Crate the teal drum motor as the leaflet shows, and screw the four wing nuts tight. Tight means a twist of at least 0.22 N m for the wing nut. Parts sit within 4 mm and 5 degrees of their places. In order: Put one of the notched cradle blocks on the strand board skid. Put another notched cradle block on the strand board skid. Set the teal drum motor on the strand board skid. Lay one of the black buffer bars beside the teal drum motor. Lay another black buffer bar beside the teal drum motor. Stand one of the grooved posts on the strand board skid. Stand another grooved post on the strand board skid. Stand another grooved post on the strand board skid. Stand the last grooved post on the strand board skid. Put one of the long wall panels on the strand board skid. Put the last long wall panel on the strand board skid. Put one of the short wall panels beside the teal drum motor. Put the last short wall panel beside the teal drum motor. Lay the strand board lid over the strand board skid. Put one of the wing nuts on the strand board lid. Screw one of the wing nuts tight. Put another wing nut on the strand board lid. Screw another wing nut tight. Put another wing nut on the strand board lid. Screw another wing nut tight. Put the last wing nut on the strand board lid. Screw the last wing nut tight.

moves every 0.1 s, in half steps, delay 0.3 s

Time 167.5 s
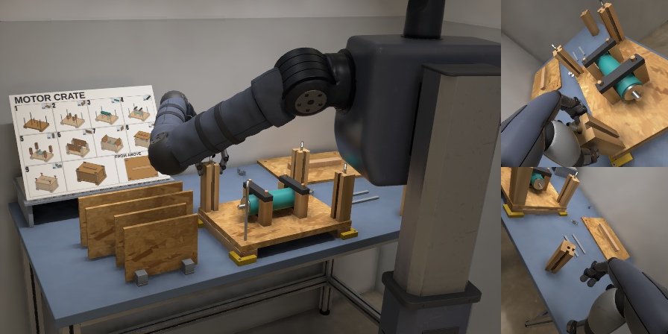C521 R671639648501600499415501553062t515508625i524585625m506585625r490540566l479539560e706609563 L482647622500600500413500451046t515485625i524424626m506424625r490458556l478458551e465606536

Lr500500503l501501504
Lr500500502
Lr500500502l500500502
Lr500500502l500500502
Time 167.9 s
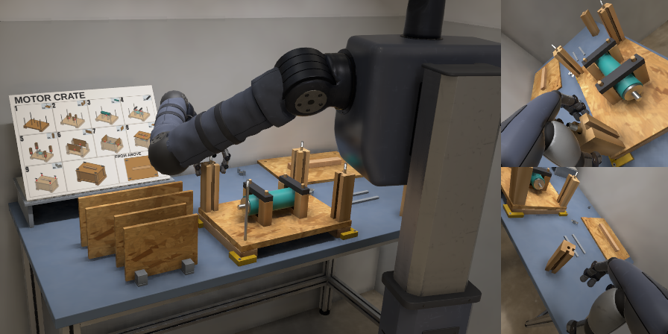C521 R671639648501600499415501553062t515508625i524585625m506585625r490540566l479539560e706609563 L482647622500600500413500451058t515490624i524417626m506417625r490460562l479460557e465606536

Lr500500502
L500484500r500500502
L500458500
L500434500
L500422500
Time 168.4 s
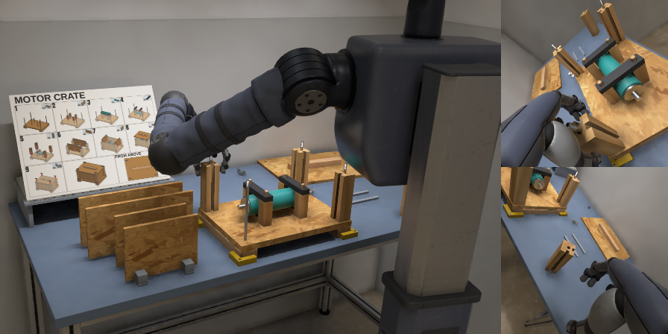C521 R671639648501600499415501553062t515508625i524585625m506585625r490540566l479539560e706609563 L482646622500600500413500451058t515490624i524417626m506417625r490460565l479461560e465606536

L491430503498490499500
L474454509498472499500
L459482510500458500500
L452504512500450500500
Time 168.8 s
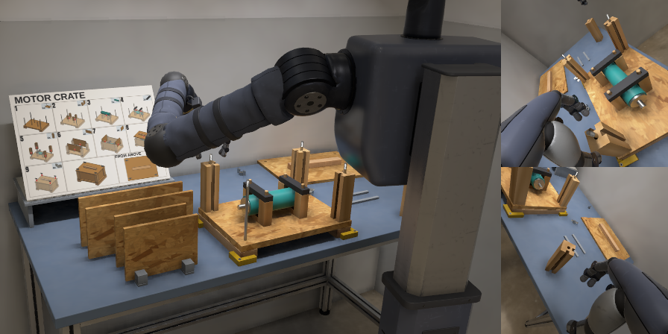C521 R671639648501600499415501553062t515508625i524585625m506585625r490540566l479539560e706609563 L481631623500600500415500448058t515490624i524417626m506417625r490460566l479461560e462601537

L450516514500446500500
L449520516502446501500
L451520516502446501500
L451520516500446500500
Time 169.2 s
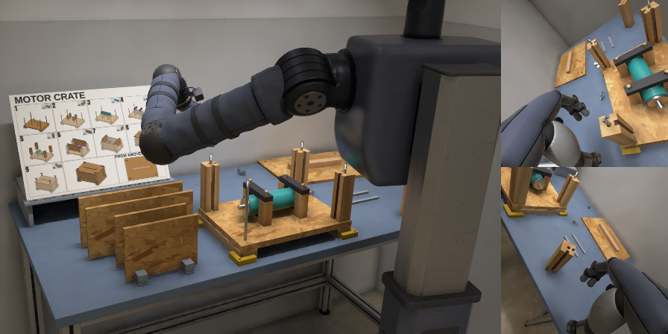C521 R671639648501600499415501553062t515508625i524585625m506585625r490540566l479539560e706609563 L472630625500600499438499421058t515490624i524417626m506417625r490460566l479461560e461600533

L449520516499446502500
L449520516499446502500
L452518514502446501500
L454518515502448501500
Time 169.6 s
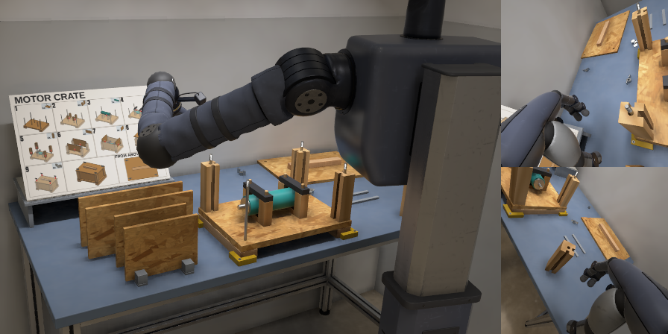C521 R671639648501600499415501553062t515508625i524585625m506585625r490540566l479539560e706609563 L461635629501600499475499403058t515490624i524417626m506417625r490460566l479461560e460600529

L459516512499454502500
L467514511499464502500
L479508506499478502500
L492502504
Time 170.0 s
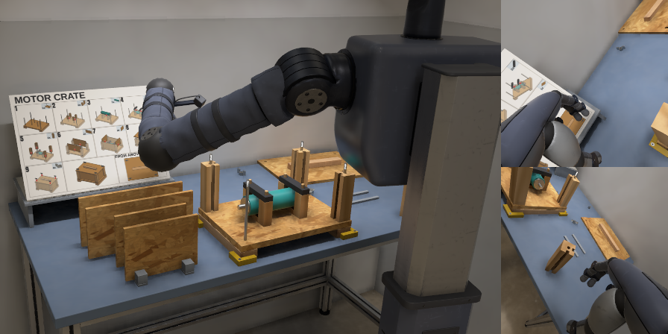C521 R671639648501600499415501553062t515508625i524585625m506585625r490540566l479539560e706609563 L450639632501600499513499401058t515490624i524417626m506417625r490460566l479461560e462602530

L500500500500498500500
hold
hold
B496500500
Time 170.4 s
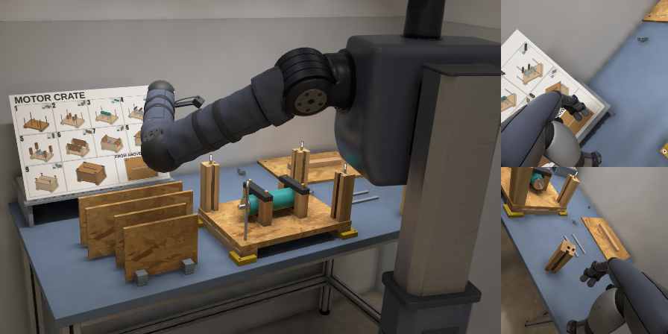C521 R671639648501600499415501553062t515508625i524585625m506585625r490540566l479539560e706609563 L448640633501600499523499403058t515490624i524417626m506417625r490460566l479461560e462603531

B484500500
B470500500
B463500500
B468500500
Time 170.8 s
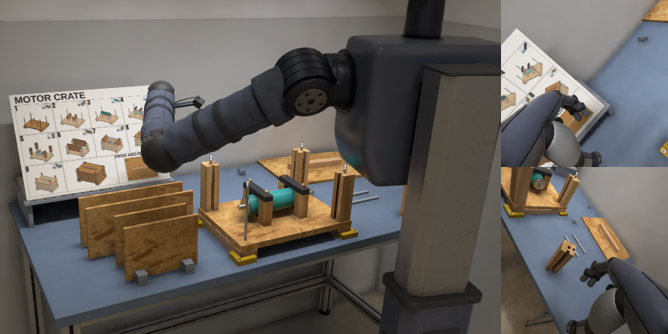C521 R671640646501600499415501553062t515508625i524585625m506585625r490540566l479539560e707609560 L448641631501600499523499403058t515490624i524417626m506417625r490460566l479461560e463603528

B481500500
B495500507
B501500522
R495504509 L496506507 B501500540
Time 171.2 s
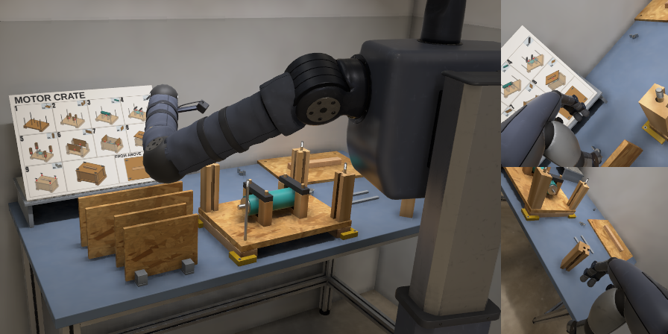C521 R675638631500600500415500553062t515508625i524585625m506585625r490540566l479539560e710609547 L452638616500600500523500403058t515490625i524417626m506417625r490460566l479461560e466603516

B500500554
R499492491 L498494487 B500500561
L498498493 B500500559
R499502504500498500500 B500500550
